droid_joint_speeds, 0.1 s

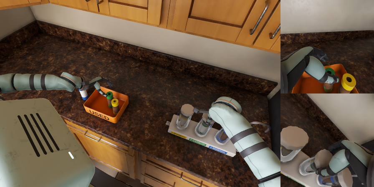R joints 83 80 -67 106 94 -79 75, 550 -306 173, -1 1 -100, 100 -5 -1, 51, tips 13 7 105, 17 71 105, 3 71 105. L joints 58 87 -59 124 63 -35 111, 498 186 140, 14 -70 -70, -98 -20 1, 56, tips 12 -4 104, 17 -73 105, 3 -74 105. Torso joints 273. Base. Camera 78 -210 777, 57 29 -77, 46 -89 1

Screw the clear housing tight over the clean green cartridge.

[0.57, -0.53, -0.59, -0.21, 0.45, -1.64, 2.88, 0.55, 0.000, 0.000, 0.000, 0.000, 0.000, 0.000, -0.002, 0.011, 0.000, 0.00, 0.00, 0.00, 0.00, 0.00, 0.00, 0.00, 0.31, 0.000, 0.000, 0.000, 0.000, 0.000, 0.000, 0.000, 0.000, 0.000, 0.000, 0.000, 0.000, 0.00]
